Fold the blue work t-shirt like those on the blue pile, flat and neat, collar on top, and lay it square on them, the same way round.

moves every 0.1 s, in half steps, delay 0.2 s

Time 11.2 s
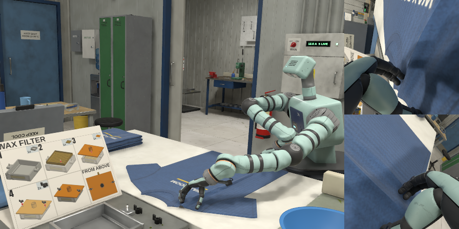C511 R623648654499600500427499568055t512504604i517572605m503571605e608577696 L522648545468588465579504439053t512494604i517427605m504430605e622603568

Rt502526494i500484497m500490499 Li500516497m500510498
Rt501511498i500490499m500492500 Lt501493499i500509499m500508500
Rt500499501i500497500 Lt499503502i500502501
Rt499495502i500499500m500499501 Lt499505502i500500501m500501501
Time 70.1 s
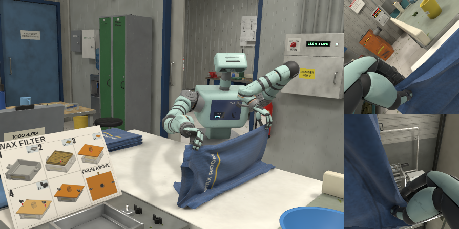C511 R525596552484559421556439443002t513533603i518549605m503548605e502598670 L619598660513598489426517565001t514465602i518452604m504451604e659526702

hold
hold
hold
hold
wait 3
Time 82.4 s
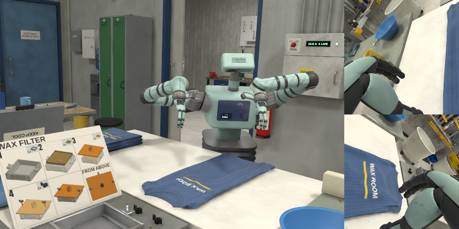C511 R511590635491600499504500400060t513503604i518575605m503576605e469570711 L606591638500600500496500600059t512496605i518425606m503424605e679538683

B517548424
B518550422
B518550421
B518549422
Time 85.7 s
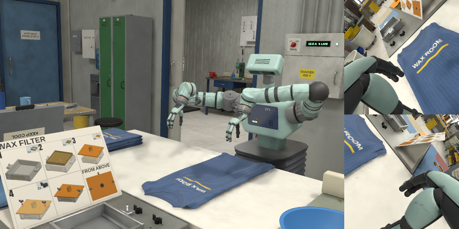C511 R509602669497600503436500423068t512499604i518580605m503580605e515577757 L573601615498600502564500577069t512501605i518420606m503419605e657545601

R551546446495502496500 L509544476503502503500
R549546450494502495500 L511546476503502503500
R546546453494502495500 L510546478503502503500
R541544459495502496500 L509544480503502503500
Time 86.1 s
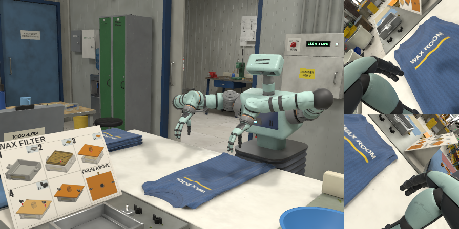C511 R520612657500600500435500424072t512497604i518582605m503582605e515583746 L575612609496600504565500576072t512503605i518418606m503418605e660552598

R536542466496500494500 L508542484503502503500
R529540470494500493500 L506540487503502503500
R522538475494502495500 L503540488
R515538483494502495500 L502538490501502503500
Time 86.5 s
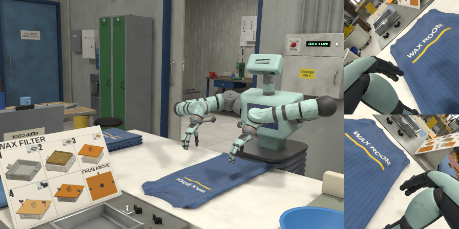C511 R529622647505600496434500425072t512497604i518582605m503582605e517591736 L576622605493600506566499575072t512503605i518418606m503418605e663559595

R507536490495502496500 L501536494502502505500
R504534495 L499534497
R504532495498500499500 L500532500
R502532496 L500530500
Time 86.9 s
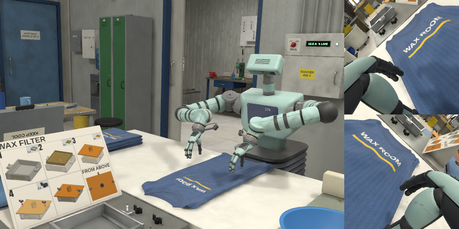C511 R532632643508599493433500426072t512497604i518582605m503582605e519598734 L576632602491599508567500574072t512503605i518418606m503418605e664565594

R501528498 L498528499
R500524500 L499526502
R501522498497500501500 L499522502
R503520499 L500518500
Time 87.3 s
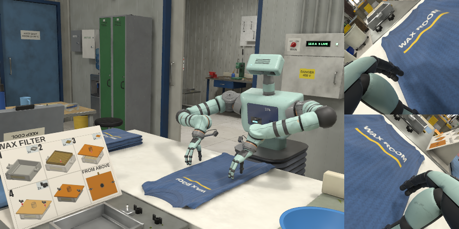C511 R532640641509599492433500426072t512497604i518582605m503582605e521603734 L576640602491599508567500574072t512503605i518418606m503418605e663570594

R502516501 L499516502
R499512502 L499514502499500502500
R502510501 L499512502
R502508501 L500508504t501498500m501501500
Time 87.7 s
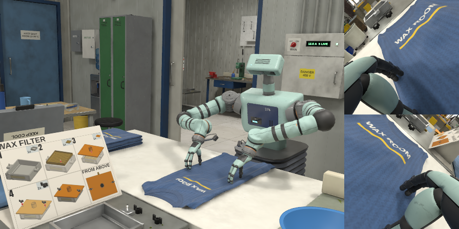C511 R532644641509599491433499426072t512497604i518582605m503582605e521606734 L575644602491599508567500574072t512503605i518418606m503418605e662573594

R502508501 L501506503t501493501i499503501m501503500
R502506501 L499504502t501492501i499504501
L499502502
R501500503 Lt500498500i500501500
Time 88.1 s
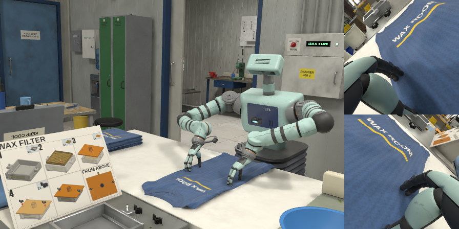C511 R532647641509599491433499426072t512497604i518582605m503582605e522607734 L575647602490599508567501574069t513500605i518419606m504419605e661575594

Lt500501500
Rm501499500 Lt500502499i500499499
Lt500502499i500498499
L501500503t500502499
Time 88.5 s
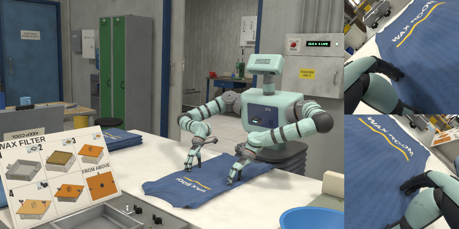C511 R532647641508599491433499426072t512497604i518582605m503582605e522607734 L575647602490599508567501574064t513497605i517421607m504420605e661575594

R502500501m500499501 L501502503i500500499
R502502501 L501504503i500501500m500502500
hold
Rt501500500 Lt500499500i500501500
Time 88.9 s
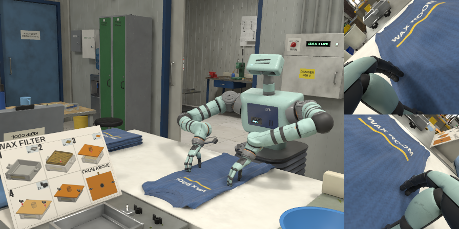C511 R532647641508599491433499426072t513497604i518582605m504582605e522607734 L575647602490599508567501574066t513499604i517420605m504420605e661575594

Rt500502500i500497500m500497500
Rt500507501i499495501 Lt499500500
Rt500515501i499491501m500495500 Lt500501500m500501500
R502502501t501519500i499489501m500493500
Rt501517499i500490500m500493500 Lt500499500i500502500m500503500
Rt500515498i500491499m500492500 Lt500495501m500502501
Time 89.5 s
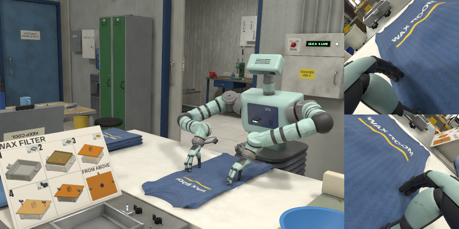C511 R532647641508599491433498426065t513502605i517577606m504581605e522608734 L575647602490599507567501574066t513499604i517421605m504421605e661575594

Rt500509499m500492500 Lt500490501i500505501m500504501
Ri500494499m500491500 Lt500488501i500506501m500504501
Rt500502500m500493500 Lt500488499i500506500m500505500
Rt499497500i501500500m500497500 L502504501t500484499i500509500m500506500
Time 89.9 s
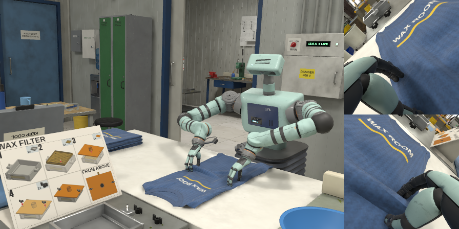C511 R532648641508599491433499426038t514519604i517566606m504573605e522608734 L575647602490599508567501574062t513497605i517424606m504421605e661575594

Rt499490501i500507501m500503501 Lt500484498i500510499m500508500
Rt499486501i500510501m500506501 Lt500490498m500508500
Rt499486500i500510500 Lt500495499i500506499m500509500
Rt499488500i500507499m499506501 Lt500499500
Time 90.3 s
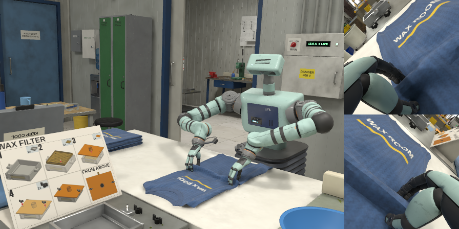C511 R532648641508599491433499426036t513517604i518565606m504568604e522608734 L575647602490599508567501574039t513482604i517433606m504427605e661575594

Rt500491499i500505499 Lt499501501i500502500
Rt500494499i500502499m499505500 Lt499502500m499503500
Rt500501500i500498500m500500501 Lt499502500
Rt500505500m500498500 Lt499505501i500497501m500500501
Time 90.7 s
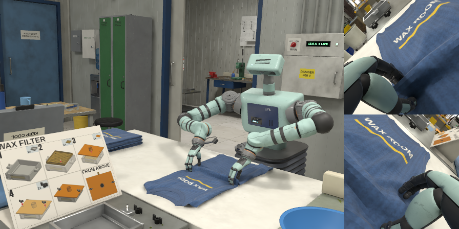C511 R532647641508599491433499426058t513504605i518575605m503573605e522608734 L575647602490599507567502574029t513478604i517439605m504434605e661575594

Rt500513500i500492500m500495500 Lt500510501i500493500m500496501
Rt501520499i500488500m500493500 Lt500513501i500491500m500494501
Rt501519498i500488499m500491499 Lt500512501i500492500m500493501
Rt501511499m500492500 Lt499511500m500494501
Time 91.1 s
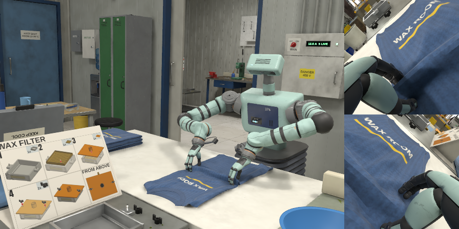C511 R532647641508599491433498426053t513506604i518572605m503572605e522608734 L575647602490599507567501574033t513481604i517436606m504435605e661575594

Rt500504500i500495500m500493500 Lt499508500i500498500m500495501
Rt499499500i500498500 Lt499507499m500495501
Rt499499500 Lt500499500i500502500m500500501
Rt499496501i500502501m500500501 Lt500495500m500501500
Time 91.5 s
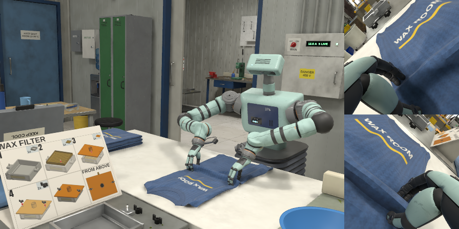C511 R532648641508599491433499426027t514522603i518560604m504563604e522608734 L575647602490599508567501574051t513493605i517429606m504430605e661575594

Rt499492501i500507501m500504501 Lt501487500i500507500m500504500
Rt499489501i500509501m500507501 Lt501480498i500511499m500506499
Rt500489501i500508500m500508501 Lt501481497i500511498m500508499
Rt500491501i500506500m500507501 Lt500488498m500508500
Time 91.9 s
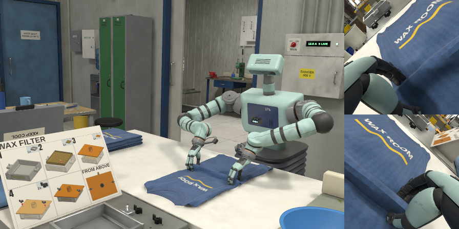C511 R532648641508599491433499426029t513520604i518561605m504562604e522608734 L575647602490599508567501574047t513491605i517431606m504430605e661575594

Rt500493500m500506501 Lt500497500i500503500
Rt500494500i500503500 Lt499502501m500504501
Rt499500500i500498500m500500501 Li500500501
Rt500506500i500498500 Lt499505501i500498501m500500501
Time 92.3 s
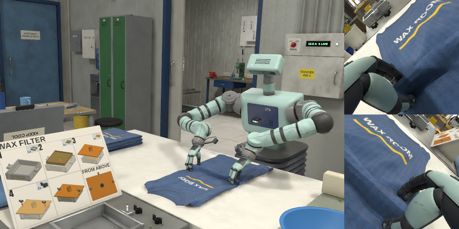C511 R532647641508599491433499426046t513510605i518570606m504568605e522608734 L575648602490599508567501574021t514474603i517442604m504439604e661575594

Rt500514499i500493500m500497500 Lt499509501i500494501m500496501
Rt501520497i500490499m500495499 Lt499511501i500493500m500494501
Rt501519496i500489498m500493499 Lt500510501i500493500m499494501
Rt501510498m500493500 Lt500509501m499494501
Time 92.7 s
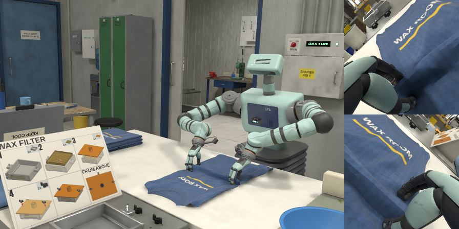C511 R532647641508599491433499426042t513513605i518567606m504568605e522608734 L575647602490599507567501574026t513478604i517440605m504440604e661575594

Rt500502500 Lt500507500m499494501
Rt499497502i500500501 Lt500506500
Rt499496501i500501501 Lt499500500i500503500m500500501
Rt499495501i500503501m500500501 Lt500493500
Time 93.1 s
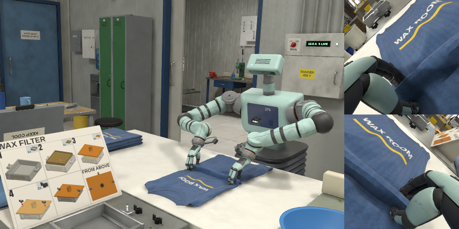C511 R532648641508599491433499426018t514529602i518557604m504561604e522608734 L575647602490599508567501574040t513487605i517434605m503435605e661575594

Rt499491501i500504501m500502501 Lt500486498i500507499m500503500
Rt500490502i500505501m500503501 Lt501480496i500510498m500506499
Rt500491501i500505500 Lt501485497
Rt500492501m499503501 Lt500494499i500504500m500504500
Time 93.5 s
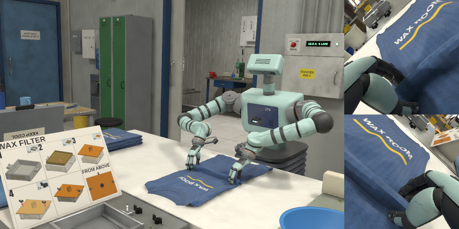C511 R532648641508599491433499426024t513524603i518559605m504561604e522608734 L575647602490599508567501574034t513483604i517437605m503435605e661575594

Rt500493500i500503500m499503501 Lt500501501i500500501
Rt499494500 Lt499504502m500502501
Rt499500500i500498500m500500501
Rt500505500 Lt500504501i500498500m500501501
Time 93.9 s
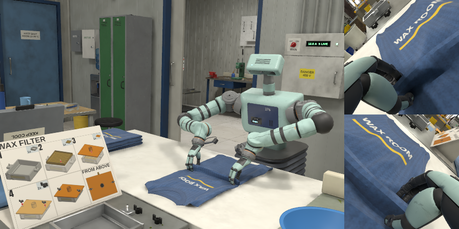C511 R532647641508599491433499426034t513516604i518564605m503562605e522608734 L575648602490599508567501574016t514471602i517444604m503440604e661575594

Rt501512498i500494499m500498500 Lt500507501i500497501m500499501
Rt501519496i500490498m500496499 Lt500508501i500496501m500498501
Ri500491498m500495499 Lt499508501
Rt500507499i500495500 Lt499507501i500498500m500498501
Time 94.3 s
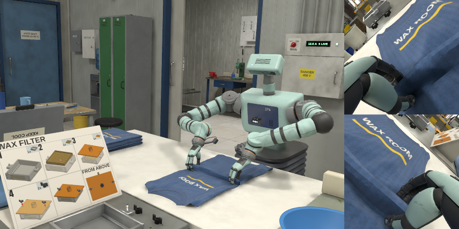C511 R532647641508599491433499426030t513519604i517561605m503562605e522608734 L575647602490599507567501574021t513475604i517442605m503441604e661575594

Rt500501500m500497500 Lt499502501i500501500m500501501
Rt500499501i500500501 Lt500496499i500503499m500500501
Rt500498501m500498501 Lt500491498i500506499m500501500
Rt499498501i500501500m500498501 Lt501490498i500506499m500502500
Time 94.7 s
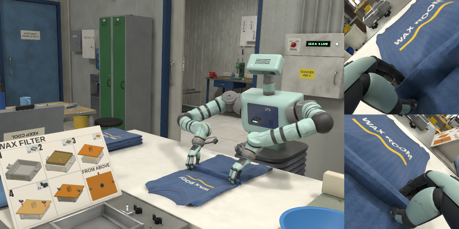C511 R532648641508599491433499426013t514530602i517554604m503558604e522608734 L575647602490599508567501574027t513481605i517441605m503441605e661575594

Rt500500501i500499500m500497501 Lt501491498i500505499
Rt500501500m500497500 Lt501488497i500508498m500504499
Rt500503499i500498499m500497499 Lt501488497i500508498m500505499
Rt500510497i500494498m500495499 Lt501490497i500507498m500505499
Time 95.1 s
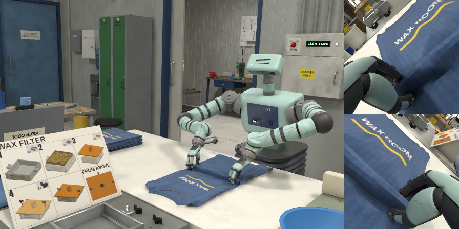C511 R532648641508599491433499426014t513528603i517554605m503557605e522608734 L575648602490599507567501574014t514471602i517447604m503443604e661575594

Rt501513496i500492498m500494499 Lt501490497i500507498m500505500
Rt501513496i500492498m500494499 Lt501490496i500508497
Rt501512496i500492498m500494499 Lt501489496
Ri499491497 Li499509498m500505499
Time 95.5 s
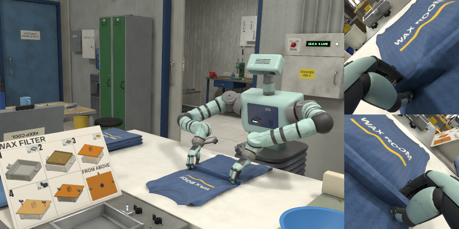C511 R532648641508599491433499426008t514532603i518552604m503554604e522608734 L575648602490599508567501574007t514467602i518449604m503446604e661575594

Rt501512495m500495499
Rt501513495i499491497m500495499 Lt501489496i499509497
Ri500491497 Lt501488496i500510497m500505499
Rm500495499
Ri500491497 Lt501487495m500505499
Rt501514495 Lt501486495i499510496m500506499
hold
Ri500491497m501495498
Ri500490497 Li500511496
Rt501514494 Lt501485494
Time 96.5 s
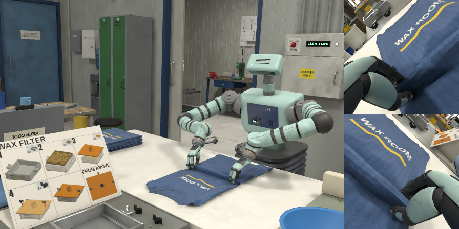C511 R532648641508599491433499426005t514532603i518550604m504551604e522608734 L575647602490599508567501574005t514467603i517450605m503449605e661575594

hold
Lm501506498
hold
R500498500 L502500501500500500500
R498494499 L500494500
R498488499499500502500 L500490500i498511496
R498482499 L500484500
R498480499 L498478499497500501500
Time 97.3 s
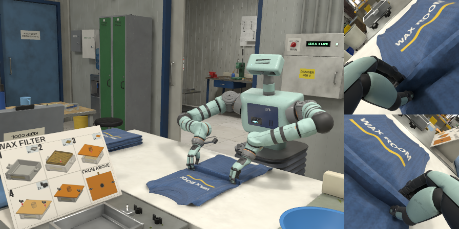C511 R532647641508599491433499426005t514532603i518550604m504550604e522607734 L575647602490599507567501574005t514467603i519451605m504449604e661575594

R500478500 L498476499
R498476499 L499476497i500512496
R497472497499500502500 L499474497
R497470497 L497470497499500502500
